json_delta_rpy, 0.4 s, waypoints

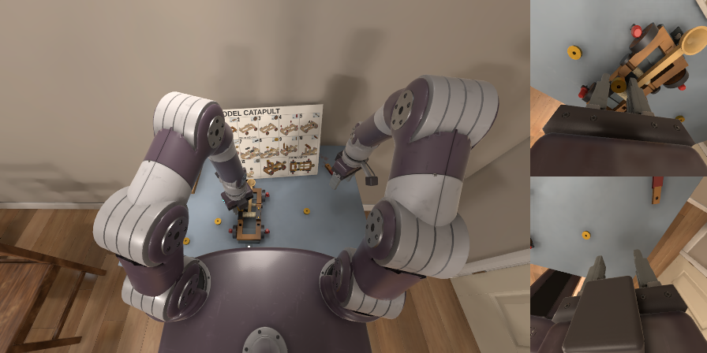R 395 -260 171, 0 1 -100, 52 -85 -1, 53. L 339 92 73, 0 1 -100, 53 -85 -1, 33. Base. Head 0 57. Camera 12 -1 800, 54 0 -84, 0 -100 0

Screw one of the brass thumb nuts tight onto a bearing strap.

{"right": {"position": {"x": -0.1, "y": 0.5, "z": 0.1}, "rotation": {"roll": 0.0, "pitch": 0.0, "yaw": 0.2}}, "left": {"position": {"x": -0.6, "y": -0.6, "z": 0.2}, "rotation": {"roll": -0.4, "pitch": -0.2, "yaw": 50.5}}, "base": {"forward": 0.3, "left": -0.3, "turn_left": 0.0}}
